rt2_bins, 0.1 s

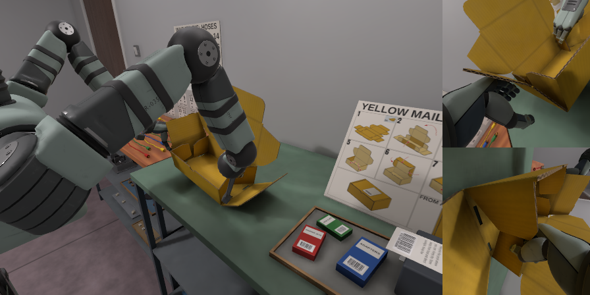R 562 -85 903, 73 -3 -69, 8 100 5, 0, tips 14 45 101, 13 52 106, 6 38 53, -8 36 47. L 488 168 959, 31 -11 -95, -90 29 -33, 51, tips 13 -8 104, 18 -71 105, 3 -71 105, -10 -72 102. Base. Camera 79 -575 1317, 58 70 -41, 75 -66 -6

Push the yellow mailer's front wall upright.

0 128 128 129 128 128 128 255 128 128 128 128 128 128 128 128 128 128 128 128 125 121 124 128 127 129 94 128 128 128 128 128 128 128 128 128 128 128 128 128 128 128
